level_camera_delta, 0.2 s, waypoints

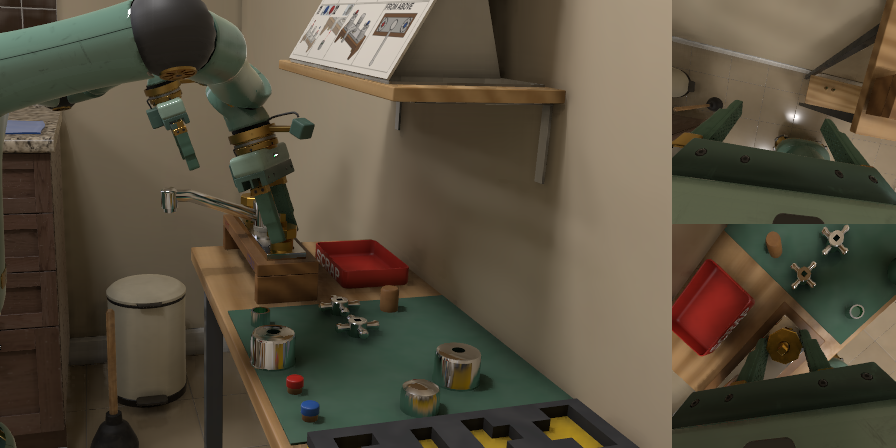R -64 291 1061, 33 94 -10, -28 0 -96, 45. L -278 266 1475, 33 94 10, 29 0 -96, 110. Base. Camera 385, 1 25 97, 100 -4 0

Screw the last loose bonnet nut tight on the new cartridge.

R499501500499506500490 L500500500 B500500500
